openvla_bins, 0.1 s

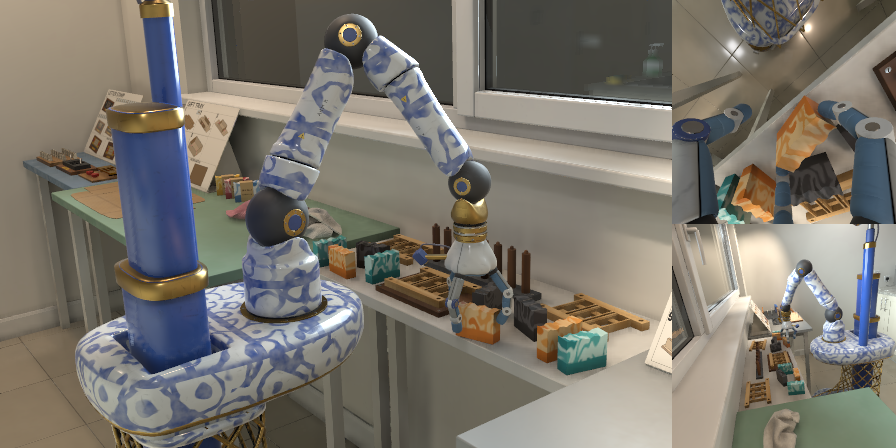R 248 169 1463, 6 96 27, 63 -24 74, 86, tips 0 -49 146, 46 24 147, -46 24 147. Base. Camera 627, -5 -96 -27

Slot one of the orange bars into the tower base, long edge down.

128 128 128 128 128 128 150 128 128 128 128 128 128 128 128 128 128 128 128
